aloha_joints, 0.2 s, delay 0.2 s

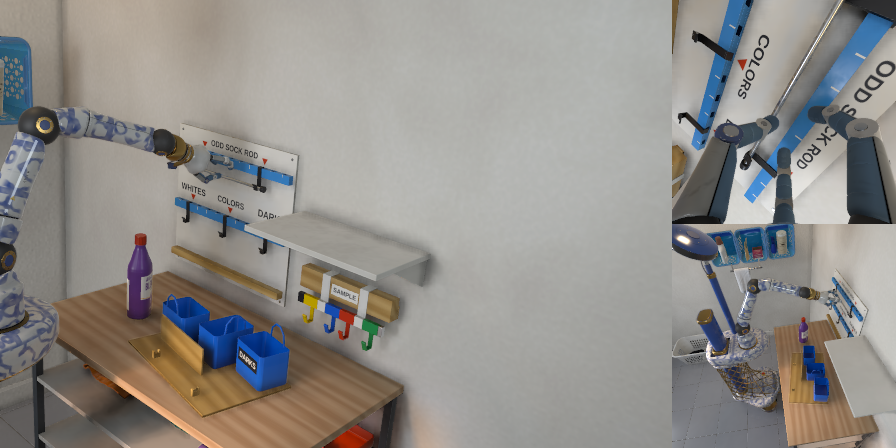R joints -23 23 -38 87 -110 -19 120, 753 -30 1269, 91 3 -42, 42 -2 91, 46, tips 0 -16 147, 34 20 147, -33 19 146. Torso joints 567. Base. Camera -629 -1523 1759, 77 57 -30, 62 -78 11
[-0.408, 0.399, -0.657, 1.518, -1.916, -0.335, 2.088, 0.33, 0.000, -0.016, 0.147, 0.034, 0.020, 0.147, -0.033, 0.019, 0.146, 0.567, 0.000, 0.000, 0.000]

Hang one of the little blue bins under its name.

[-0.240, 0.337, -0.477, 1.594, -1.392, -0.125, 1.516, 0.33, 0.000, -0.016, 0.147, 0.034, 0.019, 0.147, -0.034, 0.019, 0.146, 0.567, 0.000, 0.000, 0.000]
